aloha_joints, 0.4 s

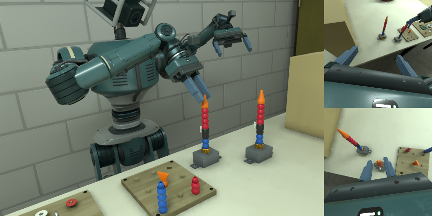R joints 90 13 -71 106 -119 94 63, 477 51 1205, 56 23 -80, 39 -92 1, 33. L joints 91 136 -56 135 -45 62 -27, 264 383 1292, 75 -35 -56, -47 -88 -8, 110. Torso joints 493. Base. Camera 1020 -380 1388, -84 46 -29, 50 87 -7
[1.587, 2.378, -0.974, 2.350, -0.781, 1.081, -0.480, 1.00, 1.572, 0.232, -1.239, 1.842, -2.085, 1.633, 1.102, 0.30, 0.493, 0.000, 0.000, 0.000]

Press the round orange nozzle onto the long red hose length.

[1.586, 2.378, -0.973, 2.351, -0.781, 1.080, -0.478, 1.00, 1.621, 0.318, -1.149, 1.978, -1.976, 1.731, 1.136, 0.63, 0.493, 0.000, 0.000, 0.000]
